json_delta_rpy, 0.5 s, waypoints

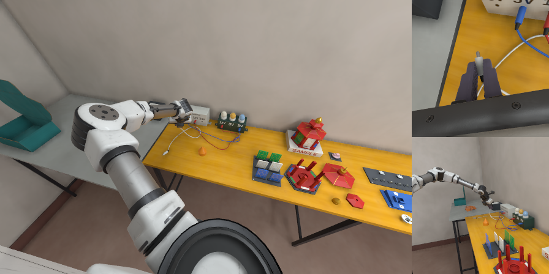R 846 307 87, 43 39 -82, 41 -89 -21, 10. Camera 248 16 653, 67 14 -72, 20 -98 0

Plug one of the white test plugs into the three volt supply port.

{"arm": {"position": {"x": 55.6, "y": 8.8, "z": -27.8}, "rotation": {"roll": 5.2, "pitch": 2.3, "yaw": -27.4}, "grip": 0.00}}
